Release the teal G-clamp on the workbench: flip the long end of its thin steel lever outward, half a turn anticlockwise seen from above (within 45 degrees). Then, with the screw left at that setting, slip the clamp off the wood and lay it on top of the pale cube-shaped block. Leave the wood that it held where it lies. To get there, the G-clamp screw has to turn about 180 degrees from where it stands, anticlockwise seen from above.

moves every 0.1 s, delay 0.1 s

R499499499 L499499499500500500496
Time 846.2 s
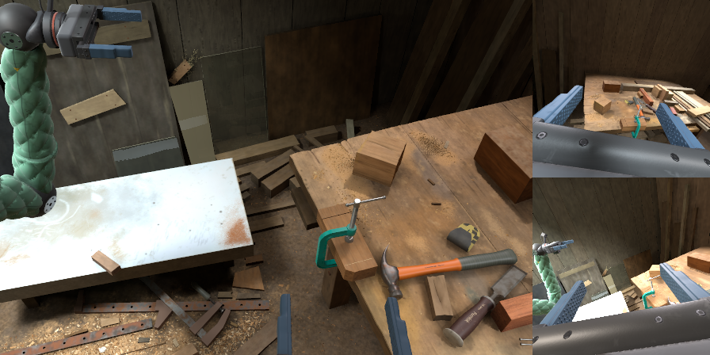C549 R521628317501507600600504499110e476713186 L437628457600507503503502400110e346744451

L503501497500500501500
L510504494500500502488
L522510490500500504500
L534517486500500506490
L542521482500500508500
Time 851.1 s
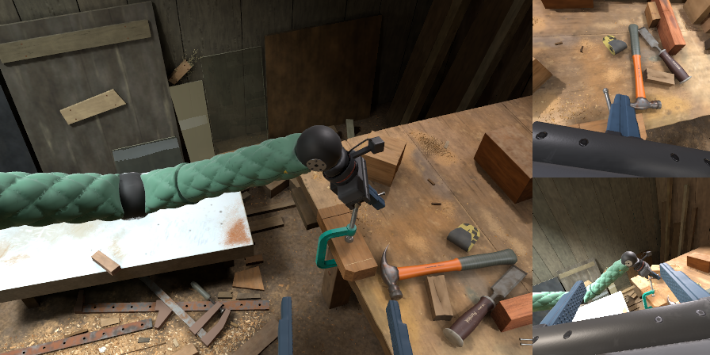C549 R521628316501507600600504499110e476713186 L561705415566575496494500400000e416725437

L483499519500513500500
L480500515500513500500
R499499500 L477500510500513500500
L475500504500514500500e485503510
L474500499500514500500
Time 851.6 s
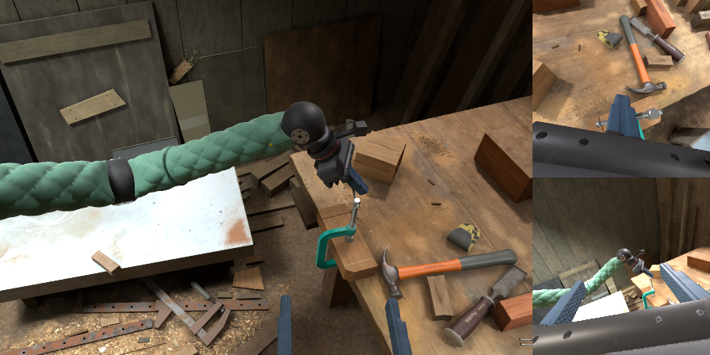C549 R521628317501507600600504499110e476713186 L552705423564574481471500404000e407724447

L474500494500514500500
L476498489500514500500
L479499484500514500500
L482499481500514500500
L487499482500512500500
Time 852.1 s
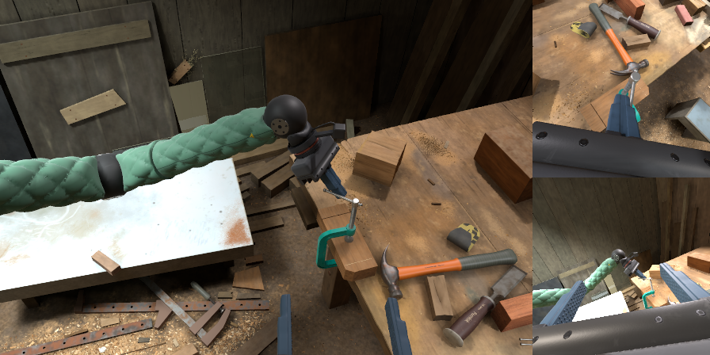C549 R521628317501507600600504499110e476713186 L540705419557574466448501414000e399725452

L491498484500509500500
L496498491499505500500
hold
L499498500
hold
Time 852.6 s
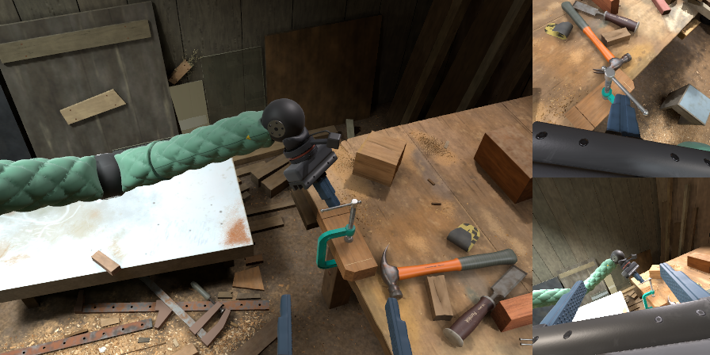C549 R521628317501507600600504499110e476713186 L537706413552574458437500422000e399725452

hold
hold
hold
L499498499
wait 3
L496500503500504500500e502501497
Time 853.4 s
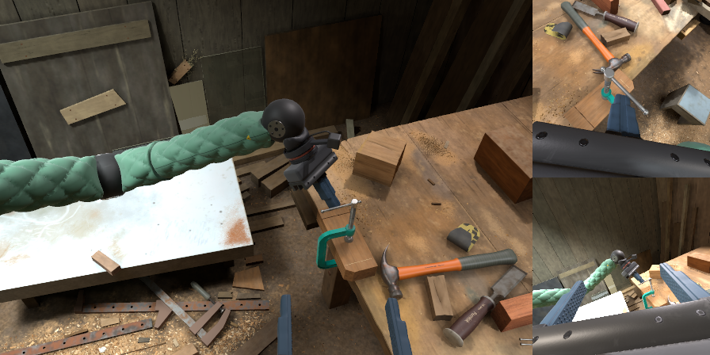C549 R521628317501507600600504499110e476713186 L537706413552574458437500422000e399725452

L493503507499508499500
L490508511498512498500
L488514513498515498527
L488518512498517498500
L490520508498517498500
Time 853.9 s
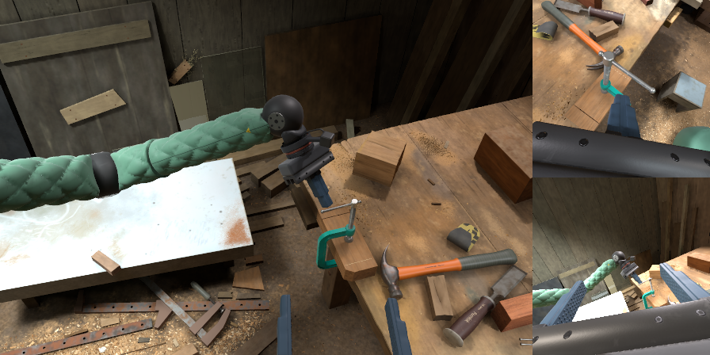C549 R521628317501507600600504499110e476713186 L532711417543572445421500439008e395726454

L493524502497518499500
L496527498497518499500e509505490
L498529495497517499500e511506487
R499498499 L498529493498516499500e512504488
L498523493498513499500
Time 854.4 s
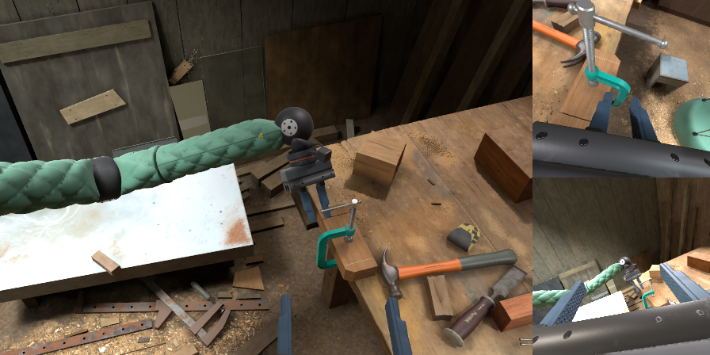C549 R521628317501507600600504499110e476713186 L531725417526568432407500464027e396728451

L498515496499509499500
L499507499
L499500500500501500500
R498499501
hold
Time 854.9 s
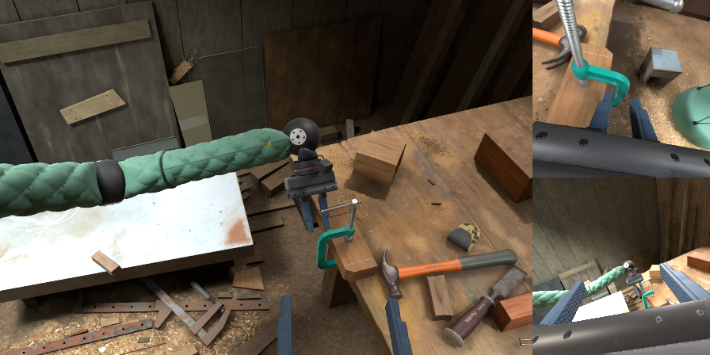C549 R521628317501507600600504499110e476713186 L530731415519567428403500474027e398728449

L499499499
R499498500 L500502496500501500500
L501505492
L502507489500501500500
L502508489500501500500
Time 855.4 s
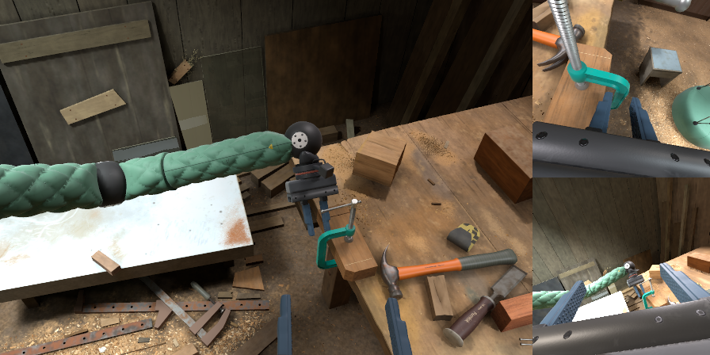C549 R521628317501507600600504499110e476713186 L531733412518567428403500476027e399729448

L501507490
L501505492
L500502496
hold
L499499501500500500473
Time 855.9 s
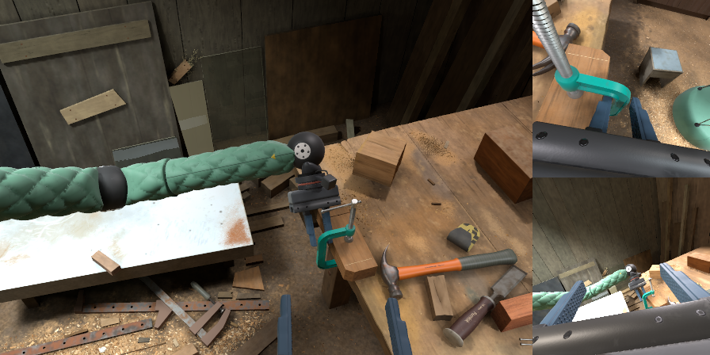C549 R521628317501507600600504499110e476713186 L532736409518567428403500476027e399730446

hold
hold
hold
hold
hold
L492498499
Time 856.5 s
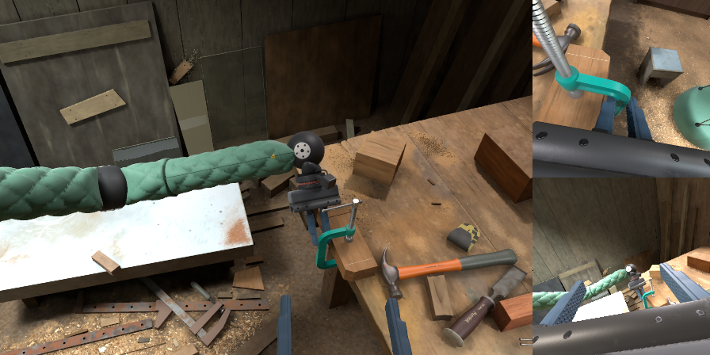C549 R521628317501507600600504499110e476713186 L532736409518567428403500476018e399730446

L485496497
L477496495e487508501
L473497494e483509501
L471496494e480509502
L470495495500501499500
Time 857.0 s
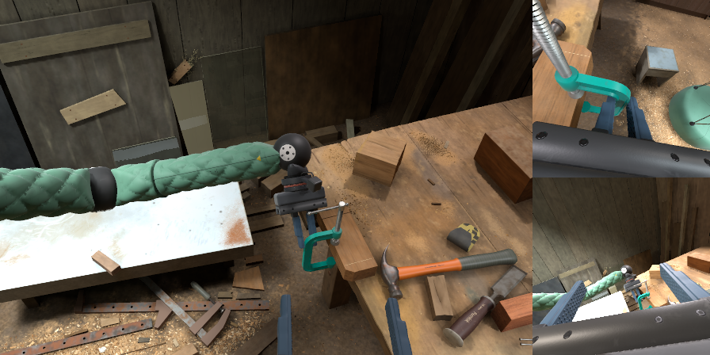C549 R521628317501507600600504499110e476713186 L522736407517567428403500476018e392733448

L470489497501501495500
L471482500502501491500
L477474505504501488500
L484467509506502485500
L490463512507502483500e490494510
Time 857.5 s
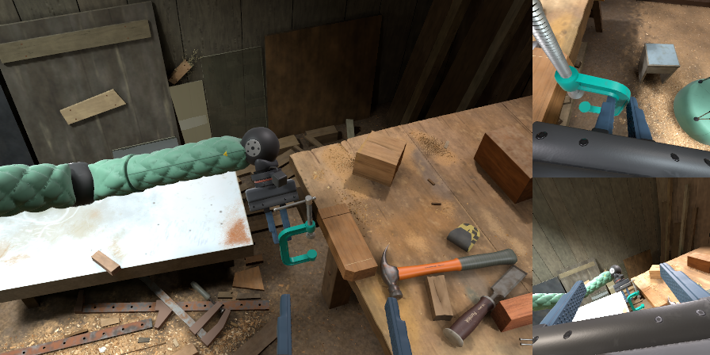C549 R521628317501507600600504499110e476713186 L509728407526568431403514478018e377735453

L493463514509502483500e492493510
L496466514510502484500
L499469515510503485500
L503472517511503485500
L506476519512503485500
